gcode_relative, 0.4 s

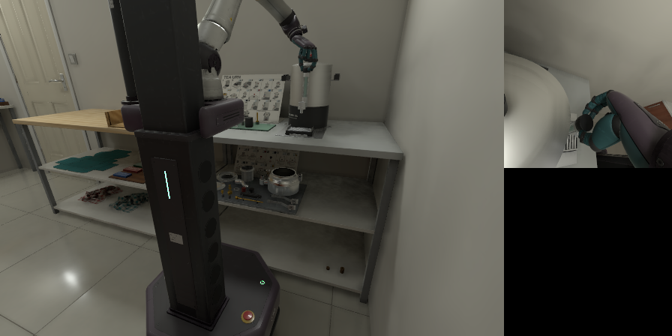R 560 -228 1068, 1 1 -100, -43 -90 -1, 27, tips 14 26 124, 23 68 125, 6 68 125, -10 40 61, -21 40 55. Base. Camera -598 -419 1044, 86 35 -37, 37 -93 -2

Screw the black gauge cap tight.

G91 G1 X-0.4 Y-0.2 Z-0.3 A0.3 B0.1 C-5.9 S30.1
M100 (thumb) -3.9 -20.3 5.0
M100 (index) 0.7 9.3 1.8
M100 (middle) 0.5 9.5 2.8
M100 (ring) 0.1 0.1 1.2
M100 (little) -0.8 -0.3 0.9
